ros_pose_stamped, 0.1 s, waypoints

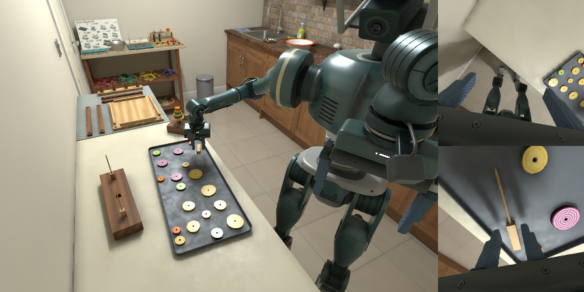R 132 -558 43, -11 -9 -99, 62 -78 0, 33. L 474 81 403, 0 0 -100, 0 -100 0, 110. Base. Camera 807 68 690, -65 -49 -57, -60 80 0
right_pose: {position: {x: 0.1321, y: -0.5582, z: 0.0428}, orientation: {x: 0.942, y: 0.327, z: -0.068, w: 0.023}}
right_gripper: {position: 0.0327}
left_pose: {position: {x: 0.4741, y: 0.0813, z: 0.4034}, orientation: {x: 1.000, y: 0.001, z: 0.000, w: 0.000}}
left_gripper: {position: 0.1100}
base: {forward: 0.0000, left: 0.0000, turn_left: 0.000}

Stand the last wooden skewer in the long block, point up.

right_pose: {position: {x: 0.1328, y: -0.5583, z: 0.0206}, orientation: {x: 0.942, y: 0.327, z: -0.067, w: 0.024}}
left_pose: {position: {x: 0.4743, y: 0.0814, z: 0.4033}, orientation: {x: 1.000, y: 0.001, z: 0.000, w: 0.000}}
base: {forward: 0.0001, left: 0.0005, turn_left: 0.000}
